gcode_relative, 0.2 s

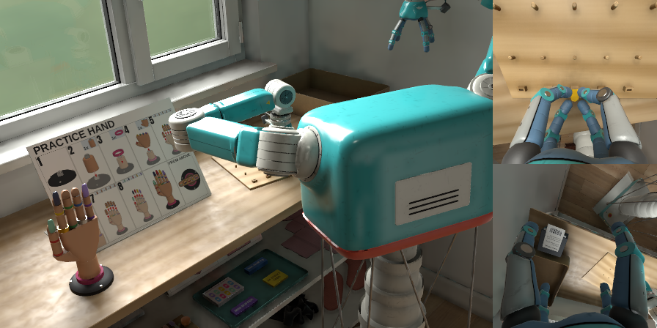R 438 -324 328, 0 0 -100, 0 100 0, 126, tips 0 -73 123, 72 0 123, 0 72 123, -72 0 123. L 410 125 47, 0 1 -100, 81 -59 0, 16, tips 0 15 123, 15 0 123, 0 -15 123, -15 0 123. Base. Camera -935 692 797, 84 -28 -46, -35 -93 -7

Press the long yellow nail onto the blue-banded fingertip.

T2 G91 G1 X0.0 Y0.0 Z0.0 A0.0 B0.0 C0.0 S6.1
T2 M100 (thumb) 0.0 -5.4 -0.1
T2 M100 (index) -3.8 0.0 -0.1
T2 M100 (middle) 0.0 5.5 0.9
T2 M100 (ring) 5.3 0.0 -0.1
